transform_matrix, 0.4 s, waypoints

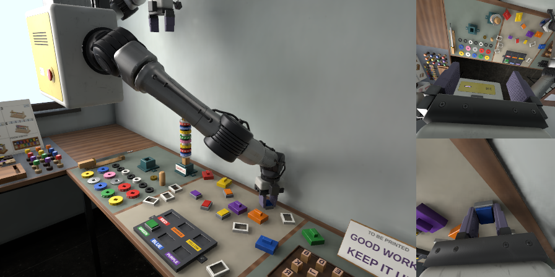R 468 -479 19, -1 0 -100, 87 -50 0, 31. L 340 0 638, 0 0 -100, 0 -100 0, 94. Base. Camera -303 -949 583, 65 68 -34, 73 -69 2
right matrix: 0.497 0.868 -0.005 0.468 0.868 -0.497 -0.002 -0.479 -0.004 -0.003 -1.000 0.019; gripper: 0.031
left matrix: 1.000 0.000 0.000 0.340 0.000 -1.000 0.000 0.000 0.000 0.000 -1.000 0.638; gripper: 0.094
base: 0.000 0.000 0.000

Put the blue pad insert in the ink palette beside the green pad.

right matrix: 0.466 0.885 -0.005 0.454 0.885 -0.466 -0.002 -0.475 -0.004 -0.003 -1.000 0.044; gripper: 0.027
